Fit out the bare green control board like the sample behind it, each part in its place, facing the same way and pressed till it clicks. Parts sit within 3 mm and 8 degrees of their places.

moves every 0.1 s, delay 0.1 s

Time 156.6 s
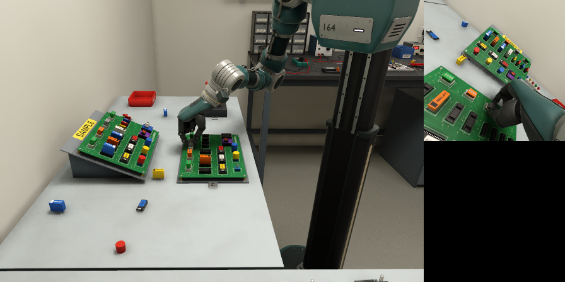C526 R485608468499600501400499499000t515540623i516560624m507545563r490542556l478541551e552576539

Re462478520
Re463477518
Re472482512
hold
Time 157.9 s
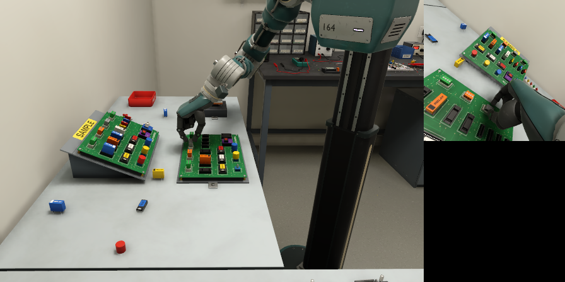C526 R484604469499600500400499499002t515537623i516562624m507545563r490542556l478541551e534565548

R492486523500485500500m500499506r500499504l500499503
R488493535500478500500i499504500m499500506r500500505l501498506
R486497542500473500500m499500506r500499505l501499503e506432553
R486498542500472500500i500499500m500499505r499500503l500501503e520444541
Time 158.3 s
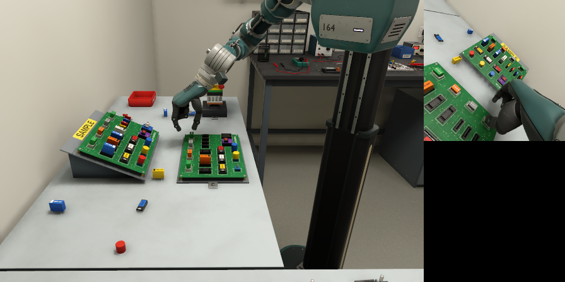C526 R480599480499600501403500476018t515524624i515571625m506544569r490542561l478540556e531550562

R485499542500472500500m500500502r500500502l500500502e525455530
R484499543500471500500m500500502r500500502e519457523
R483499544500472501500e510458517
R484499539499475501500r500499501l501500501e509473511
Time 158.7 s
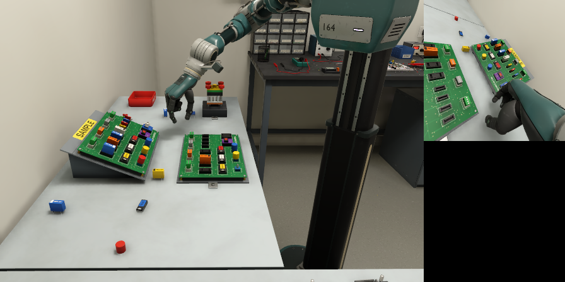C526 R474599497500600501421501439018t515524624i515570625m506544573r490541564l478540558e539529575

R486499534499478501500r500499501e508491504
R488499531500479500500e507502501
R487499533500477500500e505511498
R486500537500474500500r500500501l500499501e503524493
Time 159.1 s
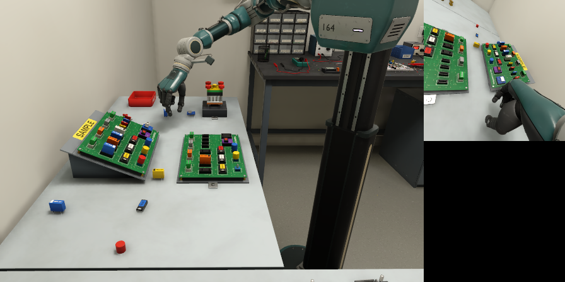C526 R468599512499600501444500417018t515524624i515570625m506544574r490540565l479540559e542523578

R484500541500471500500e497531489
R483500546500467500500e484532484
R482502547500466500500e470520484
R483508544500469500500e461505486
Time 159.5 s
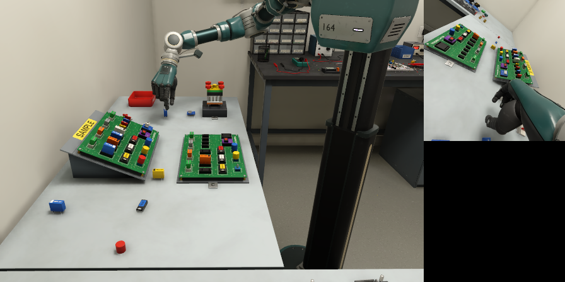C526 R461599531499600500482500402018t515524624i515570625m506544574r490540566l479539560e541534574

R485513536500474500500e460496488
R491514524501483500500e470496490
R496511513501491500500
R500506505
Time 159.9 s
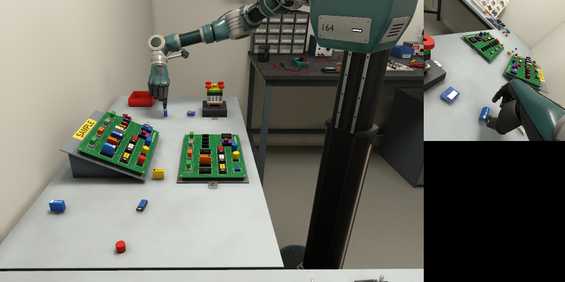C526 R455604544500600499513499401018t515524624i515570625m506544574r490540566l479539560e528535570

R501502501
hold
hold
R501504499500498500500t500495500i499504500
R501508499500497500500
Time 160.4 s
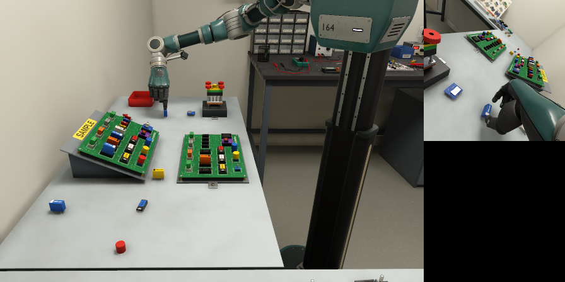C526 R455606544500600500514500401018t515524624i515570625m506544574r490540566l479539560e526535569

R501510499
R502510499
R502508499i500501500
R501505499
